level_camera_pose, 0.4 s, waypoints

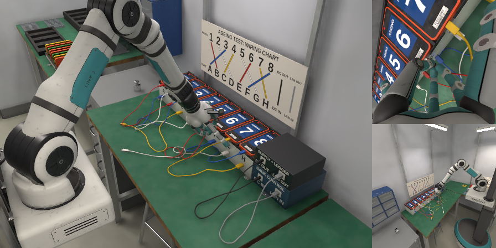R 87 756 1064, 44 85 28, -87 49 -11, 6, tips 0 -10 147, 112 -37 129, 7 8 147, -7 9 147, -113 -37 129. Base. Camera 861, -1 57 82, 100 1 0
R522689516544585528413549489006t500500500i500500500m500500500r500500500l500500500 B500500500

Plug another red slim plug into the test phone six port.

R522689516544585528413549489004m498500500r501498499
